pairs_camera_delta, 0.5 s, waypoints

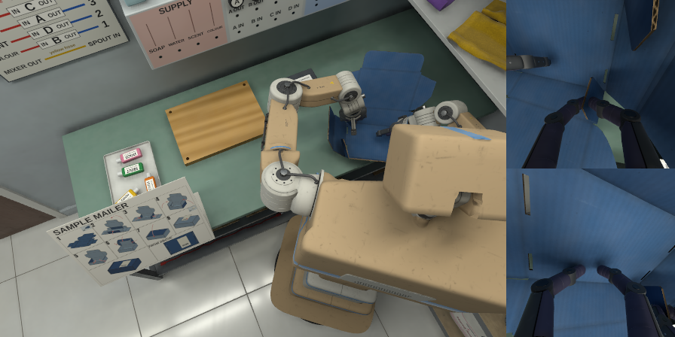R 514 -134 1274, -18 10 98, -98 10 -19, 17, tips 0 -16 144, 0 18 147. L 386 -188 1249, 33 10 94, -94 10 32, 0, tips 0 4 143, 0 -8 147. Base. Camera 1173, -4 -37 -93

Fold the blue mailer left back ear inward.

R: position x=+0 y=+10 z=+13 rotation rx=-0.9 ry=-0.7 rz=+0.2 grip=+22 thumb thumb_x=+0 thumb_y=-22 thumb_z=+6 index index_x=+0 index_y=+0 index_z=+0 | L: position x=-1 y=+11 z=+2 rotation rx=-1.1 ry=-0.1 rz=+0.0 thumb thumb_x=+0 thumb_y=-23 thumb_z=-14 index index_x=+0 index_y=+47 index_z=-41 | base forward=+0 left=+0 turn_left=+0.0
